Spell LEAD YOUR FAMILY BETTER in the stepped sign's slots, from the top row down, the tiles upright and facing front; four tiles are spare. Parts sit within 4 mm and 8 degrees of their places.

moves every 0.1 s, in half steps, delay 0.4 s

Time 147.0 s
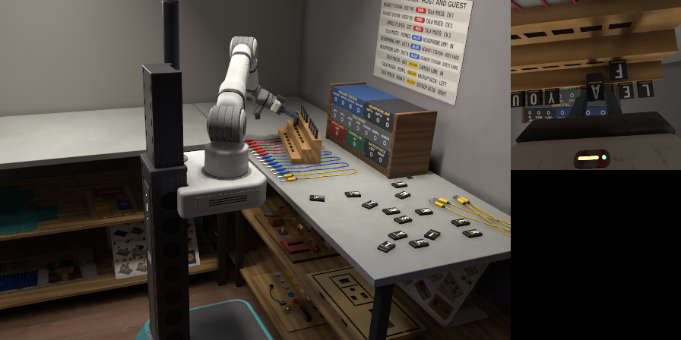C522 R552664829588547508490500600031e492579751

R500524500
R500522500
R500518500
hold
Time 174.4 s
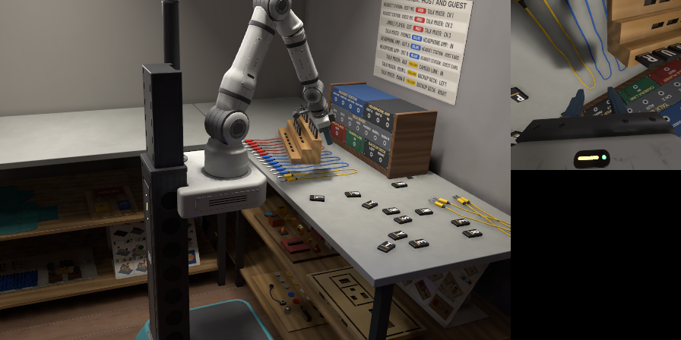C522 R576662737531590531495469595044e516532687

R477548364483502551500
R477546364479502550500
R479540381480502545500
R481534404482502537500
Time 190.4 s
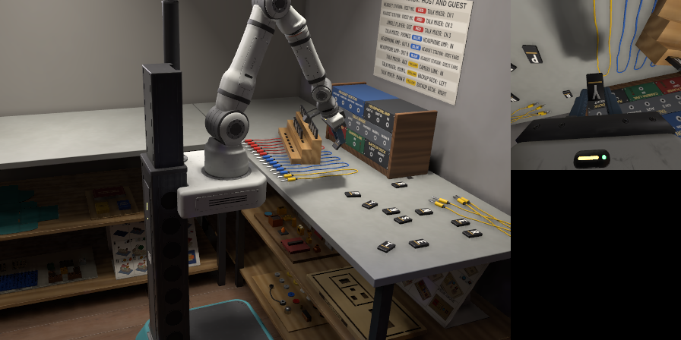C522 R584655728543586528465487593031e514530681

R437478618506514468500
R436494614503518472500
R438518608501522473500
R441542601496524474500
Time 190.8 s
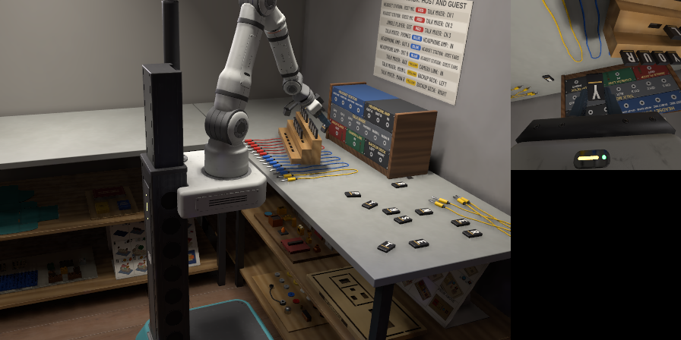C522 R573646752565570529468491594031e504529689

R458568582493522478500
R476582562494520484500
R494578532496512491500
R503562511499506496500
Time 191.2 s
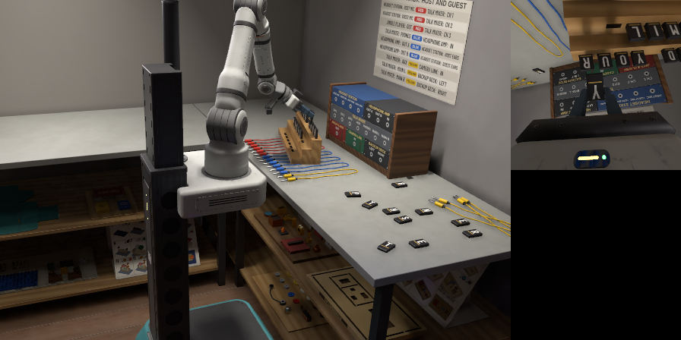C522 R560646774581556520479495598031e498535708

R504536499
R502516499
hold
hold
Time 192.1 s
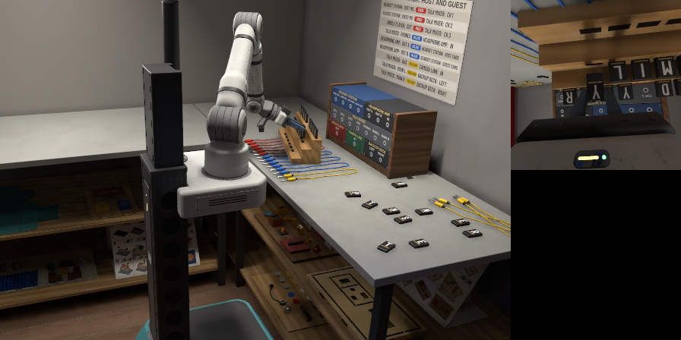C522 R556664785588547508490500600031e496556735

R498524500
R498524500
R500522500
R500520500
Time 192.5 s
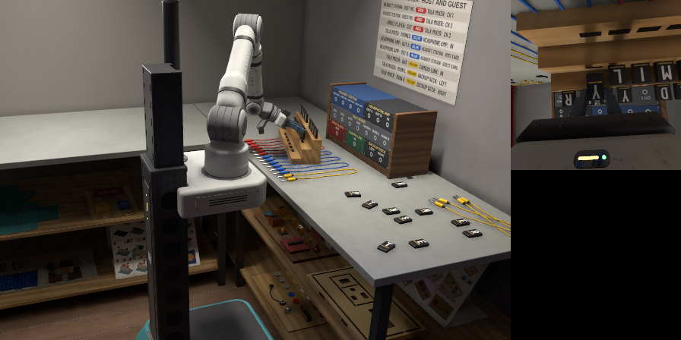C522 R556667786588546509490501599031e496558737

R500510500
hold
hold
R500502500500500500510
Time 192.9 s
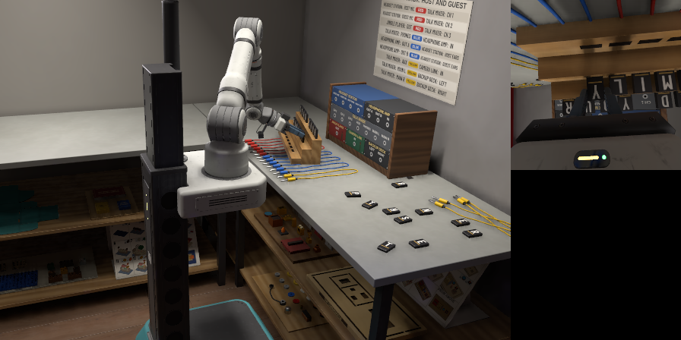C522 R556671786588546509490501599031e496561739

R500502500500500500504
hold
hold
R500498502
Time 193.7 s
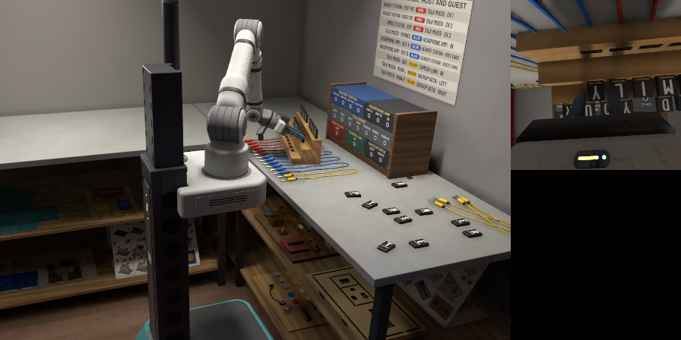C522 R556673786589546509490501599035e496562740

R514436477498488501500
R541424461498484501509
R570428443497482503500
R589444434498480510500
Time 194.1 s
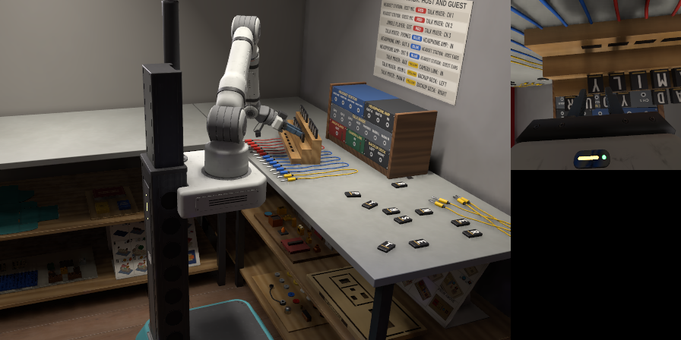C522 R552668785588546509489501599035e494558737

R603472429498482516500
R607496426499484520500
R606522424498486524500
R604536423495486528500
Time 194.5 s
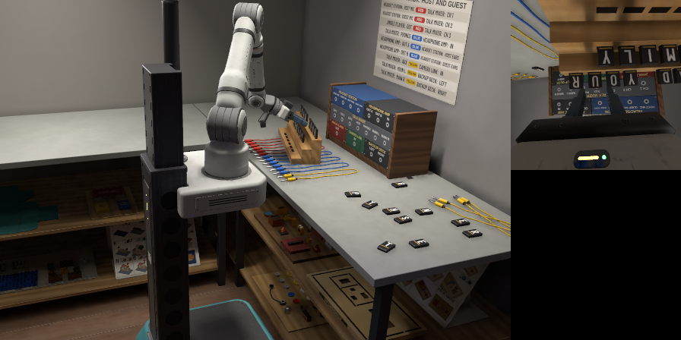C522 R559655778586547517479502598044e497546724

R600546422494488532500
R596548421494492533500
R595552419494494533500
R593550418494496533500
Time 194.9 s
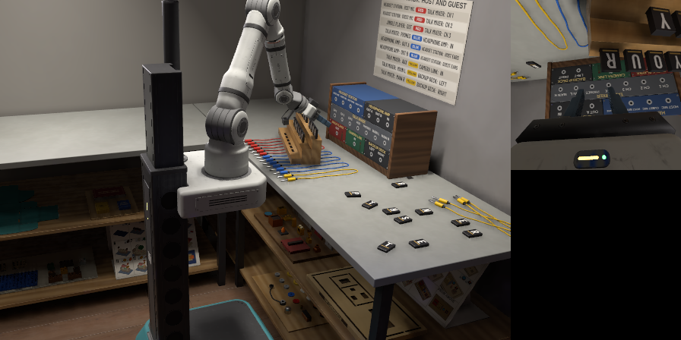C522 R580653764577559526468500595044e510538708

R589546417492496531500
R586542421493496529500
R585544418491496529500
R586546412489496528500
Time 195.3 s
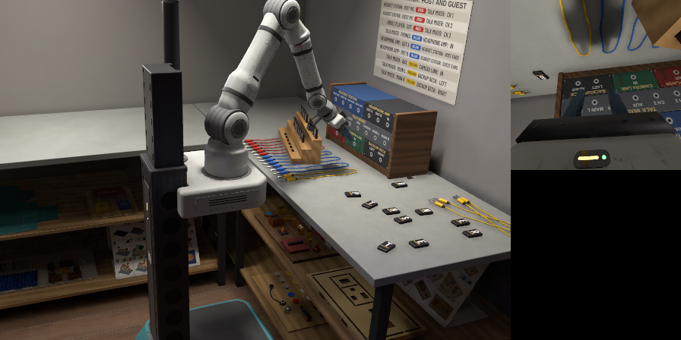C522 R599663748560575528462496592044e525540699

R589548409483496527500
R590546413481496524500
R587544433483498518500
R577540456484502513500
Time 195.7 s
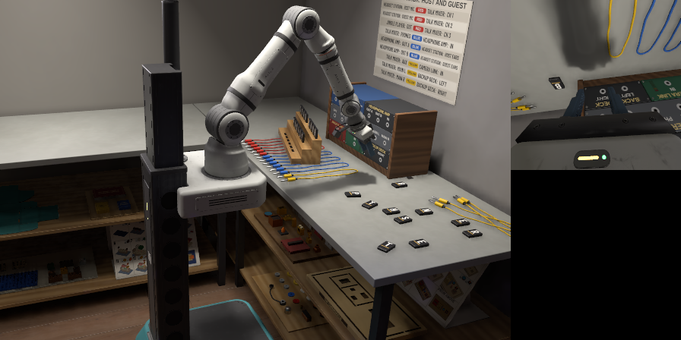C522 R617671732541588525460493592044e541547691

R552536480488502507500
R528534495
R508526502
R501514502
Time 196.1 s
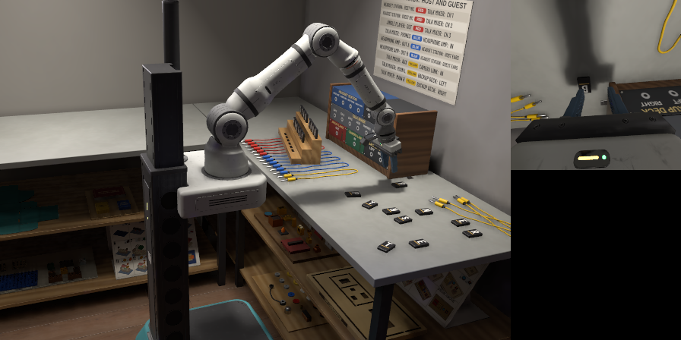C522 R635681715525596515459496591044e556560686

hold
hold
hold
hold
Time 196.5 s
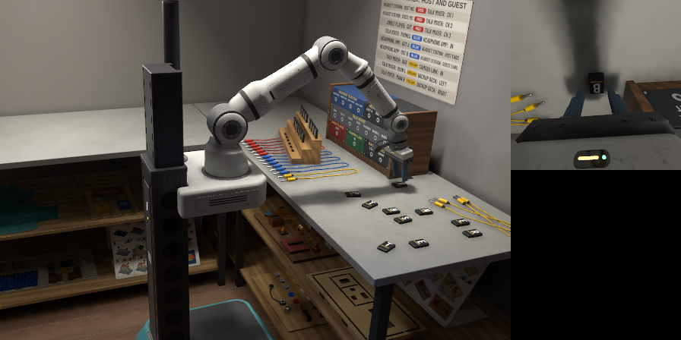C522 R642688713522597510460500592044e563569687

R501516502500504500500
R503534503500506500500
R501540502
R502528500500502500500
R500512500
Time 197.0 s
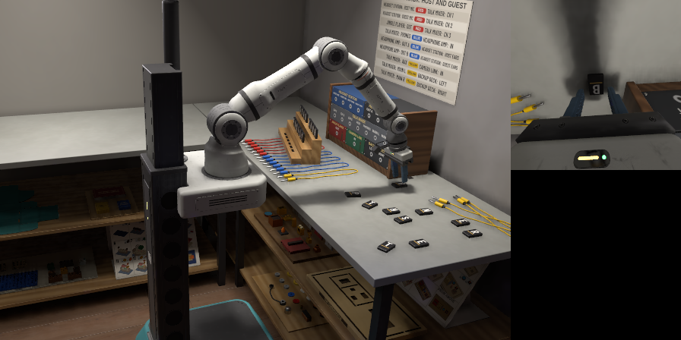C522 R642689713522597510460500592044e563569687

hold
hold
R500502500500500500478
hold
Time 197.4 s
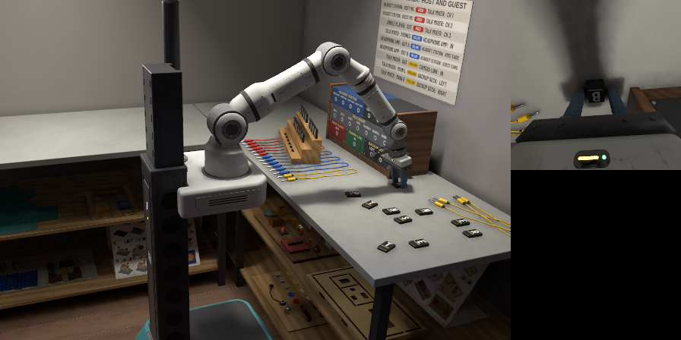C522 R643695714523597509463500593044e565573688

hold
hold
hold
hold
hold
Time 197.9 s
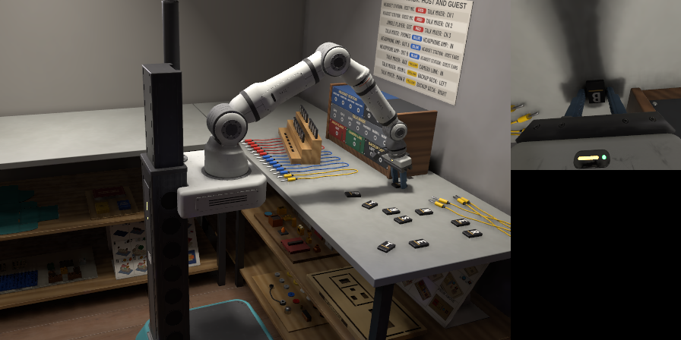C522 R643695713523597509463500593036e565574688

hold
R500488502
R500476502
R496472499500502500500
R485478494498504500500
R464478487498510501500
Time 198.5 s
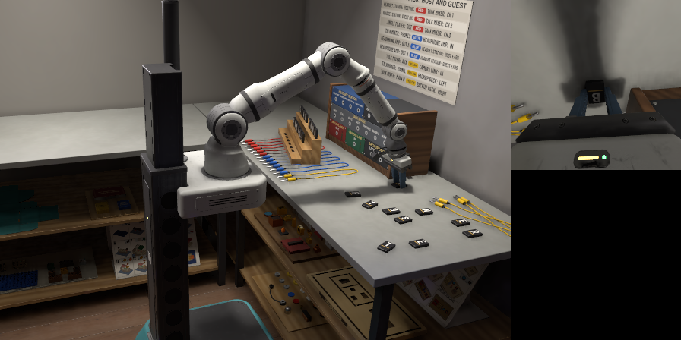C522 R643695714523597509463500593031e565574688

R437476482498518501500
R407480474498524501500
R388490471498528500500
R389500474500526500500
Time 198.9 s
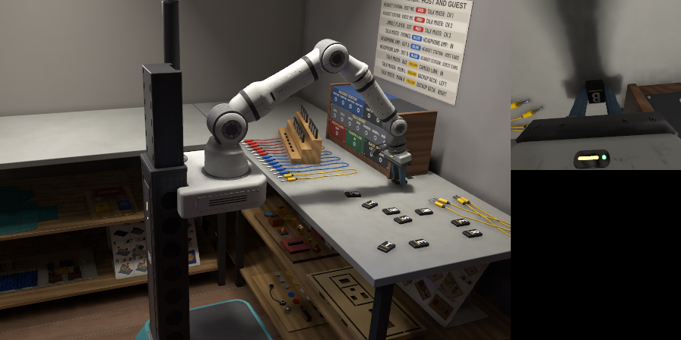C522 R642691713523597508464500593031e563570688

R403506477502522500500
R434512483502516500500
R461516490502510500500
R484524496
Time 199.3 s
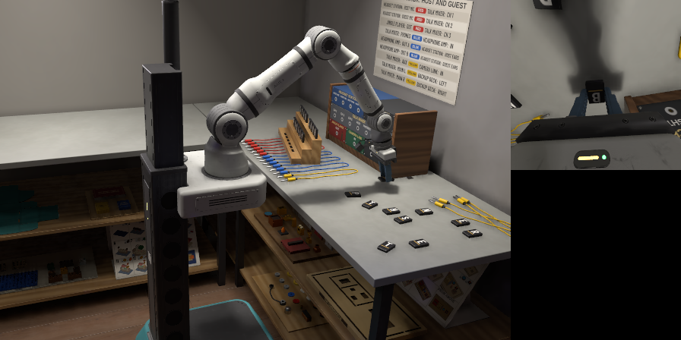C522 R625687709524597504478502598031e555559687

R494530499
R500530500
R500522500
R500512500
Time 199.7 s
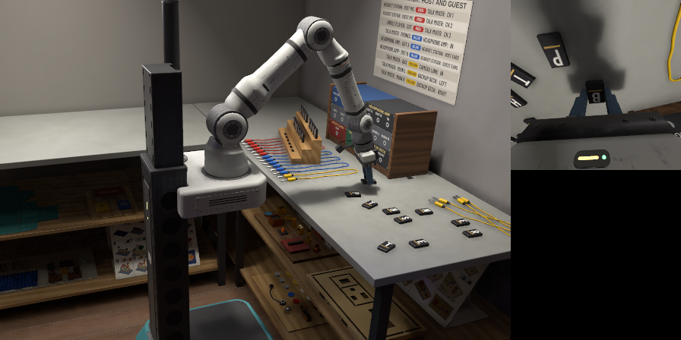C522 R611689705524597502490500599031e550553687

hold
hold
R500500500500500500513
hold
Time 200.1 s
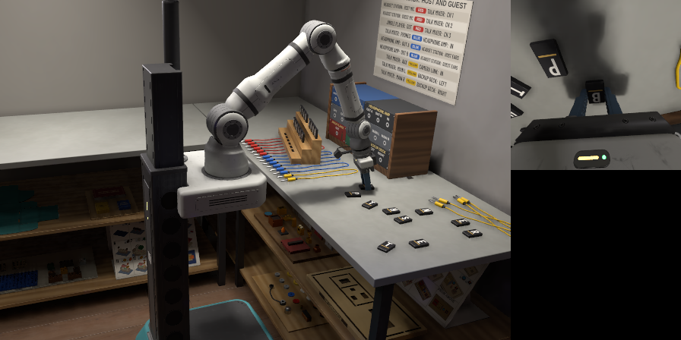C522 R610695705524597502490500600031e553557688

R502496499499500504500
R505494497499500510500
R506494500497500526500
R503496503495500542500
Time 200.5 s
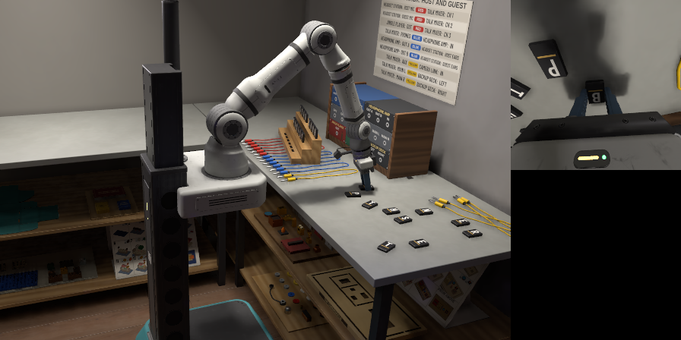C522 R610695705524597502490500600031e553557688

R503496505496500555500
R503496503497500559500
R504496501497500561500
R504496501494498563500
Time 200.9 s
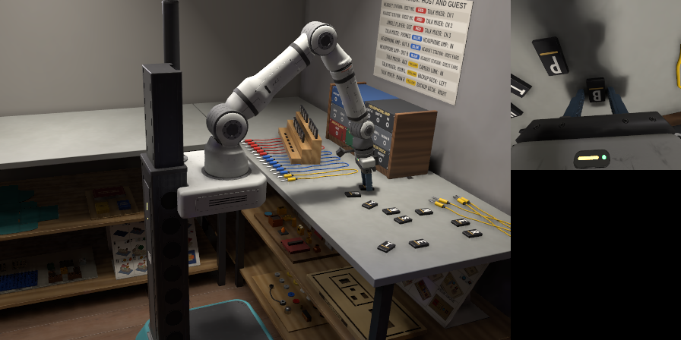C522 R611694705516599501490500600044e554558687

R502498500495498559500
R500502500496500548500
R498504500497500534500
R499506498497500522478
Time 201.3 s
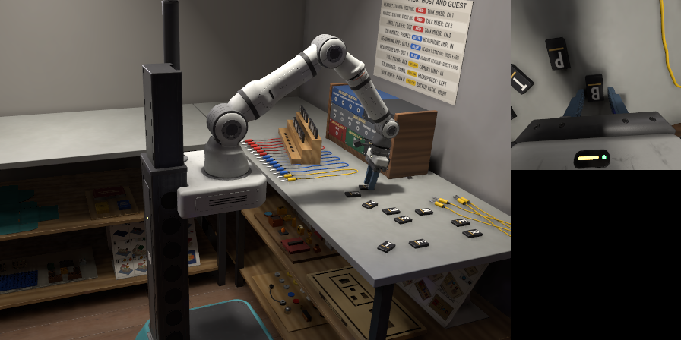C522 R612693705478598498491500600044e563569687

hold
R500502498499500504500
hold
hold
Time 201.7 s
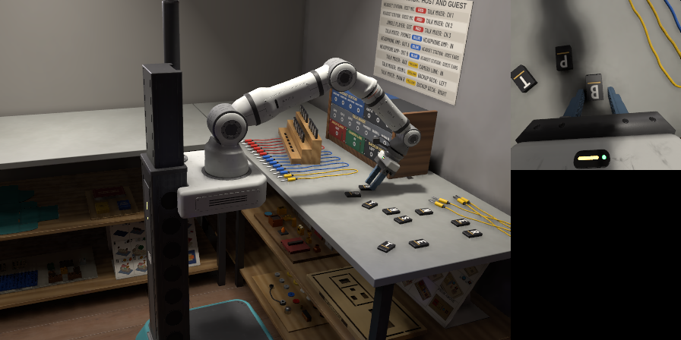C522 R612694705447585495490499600044e572587688

hold
hold
hold
R500480500
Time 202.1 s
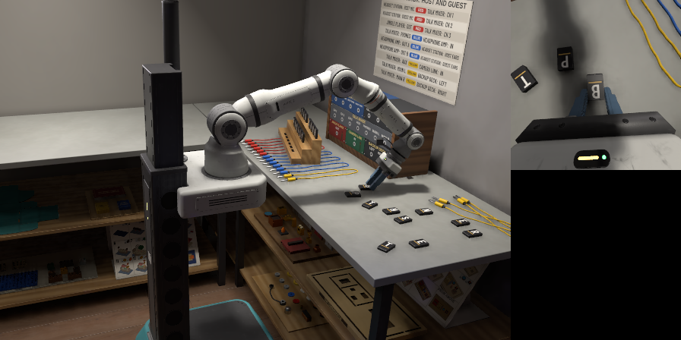C522 R612694705443582494490500600031e574591688

R500454502500502498500
R494422515503508488500
R488404530505516479500
R477398556503520472500
R470406577498520468500
R461422595487514468500
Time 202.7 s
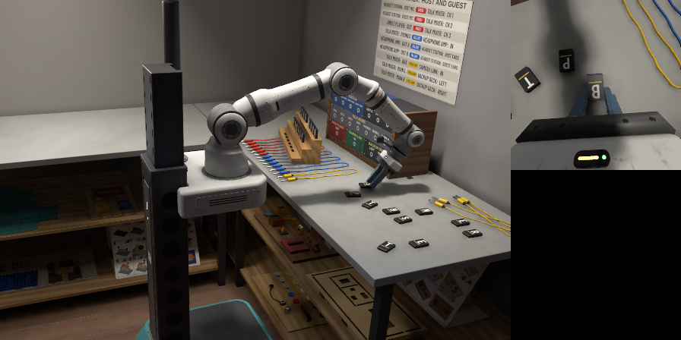C522 R612691705443582495491500600031e573588688

R458436601479508470500
R455448606476502471500
R454454608476498471500
R452456609477496469500
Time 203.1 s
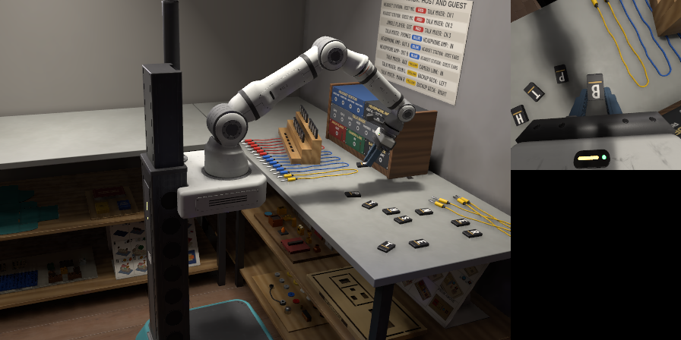C522 R609672715458591502502499600031e560566689

R452458609479496468500
R451462611484496467500
R449464611486496466500
R445464610488496464500
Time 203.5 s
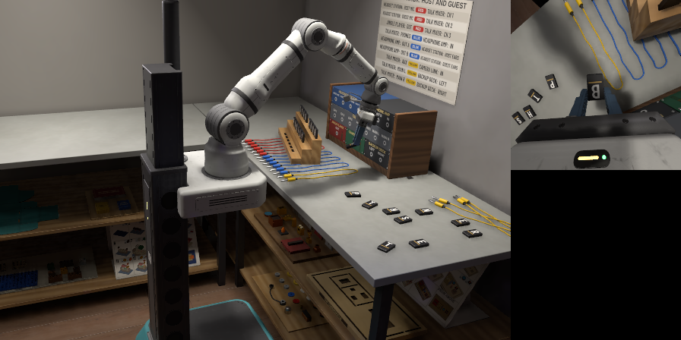C522 R600661736478597489506513599031e545555701

R443464609491496463500
R441466609495494462500
R439470610498494460500
R437474610500492459500
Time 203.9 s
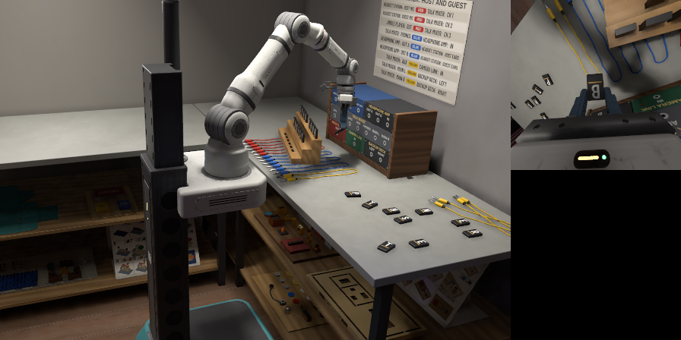C522 R590653758501597476508524597031e532553713

R433480609502492459500
R429486608504490460500
R425496607508490461500
R424510605510488461500
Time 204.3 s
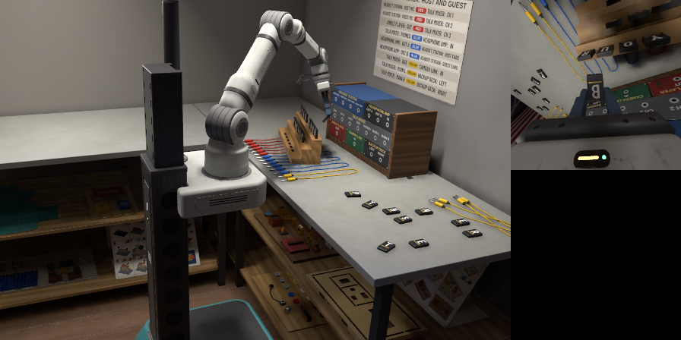C522 R579646780528592472511526596031e519553724

R423522602511486466500
R425538601510482468500
R426550597512480470500
R433564594515480475500
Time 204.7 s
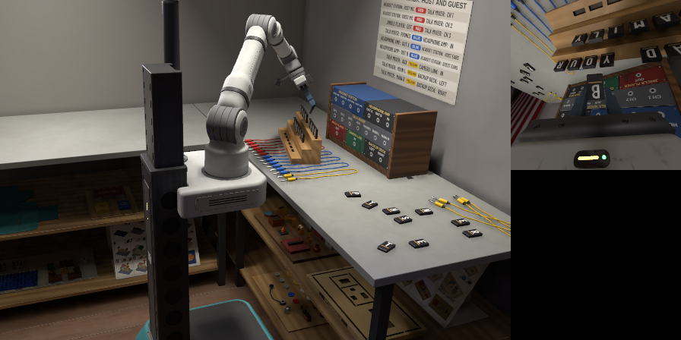C522 R565643802554581477511520597031e506558734

R442574589516480479500
R460586575515482483500
R477590556513484489500
R494578532508490494500
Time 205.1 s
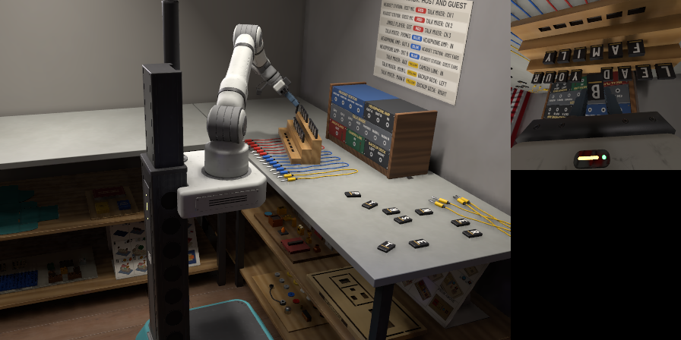C522 R550650822573568490504511599031e494569745

R505560512
R506536501
R504516499
hold
